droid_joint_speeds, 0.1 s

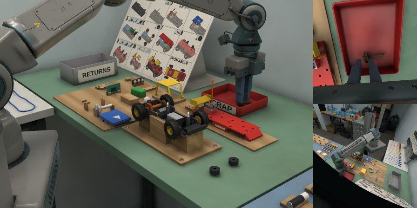R joints 49 61 -41 62 38 69 60, 306 -612 33, -1 1 -100, 54 -84 -1, 15. Torso joints 433. Base. Camera -752 -260 476, 92 -10 -39, -11 -99 -1

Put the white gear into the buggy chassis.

[-0.05, -0.12, -0.04, -0.02, -0.06, 0.13, 0.06, 0.86, 0.000, 0.000, 0.000, 0.00]
